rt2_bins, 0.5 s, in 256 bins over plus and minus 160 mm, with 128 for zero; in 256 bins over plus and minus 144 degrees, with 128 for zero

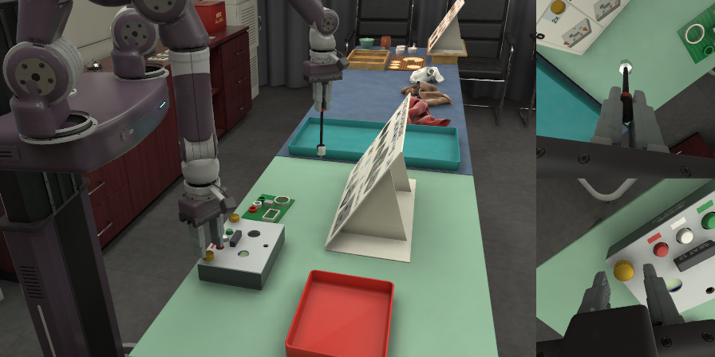R 291 -121 887, 0 -1 -100, 51 86 -1, 40. L 496 358 1037, 0 0 -100, -89 -45 0, 13. Base. Camera 558 -917 1451, -15 88 -45, 99 15 -3

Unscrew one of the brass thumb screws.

0 131 152 136 128 128 75 145 128 128 128 128 128 128 255 128 128 128
